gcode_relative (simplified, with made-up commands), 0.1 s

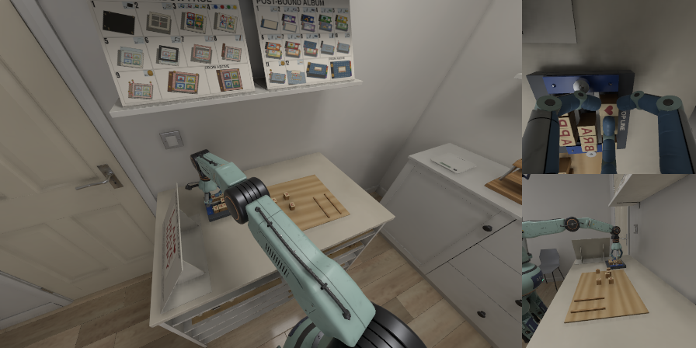R 696 176 43, 6 0 -100, 86 -50 6, 25, tips 0 -21 132, 18 10 132, -18 10 132. Base. Camera 47 177 722, 70 -29 -65, -39 -92 0

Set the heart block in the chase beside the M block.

G91 G1 X0.0 Y0.0 Z0.0 A0.0 B0.0 C0.0 S28.9
